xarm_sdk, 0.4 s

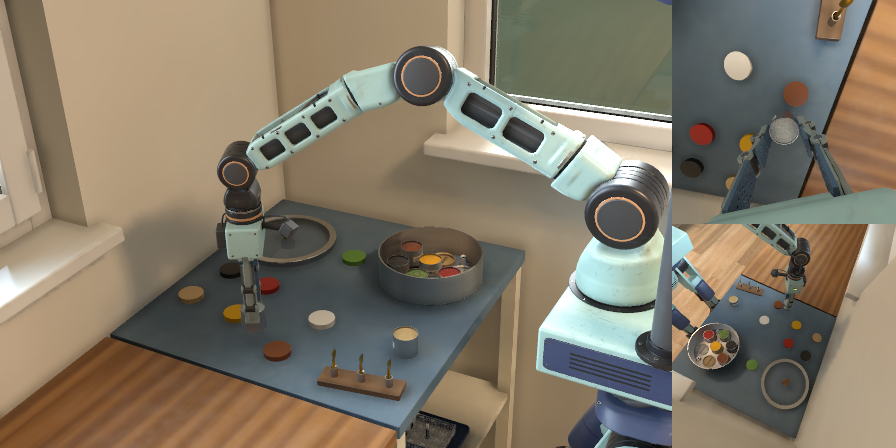R 639 159 87, 1 0 -100, -53 85 -1, 45. Base. Camera -254 1245 990, 48 -74 -47, -85 -52 -5
arm.set_servo_cartesian([639.2, 159.2, 86.6, -179.6, 0.6, -148.1])
arm.set_gripper_position(275)
base.move(0.0, 0.0, 0.0)

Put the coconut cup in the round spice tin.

arm.set_servo_cartesian([586.6, 75.1, 103.0, -180.1, -0.1, -148.2])
arm.set_gripper_position(240)
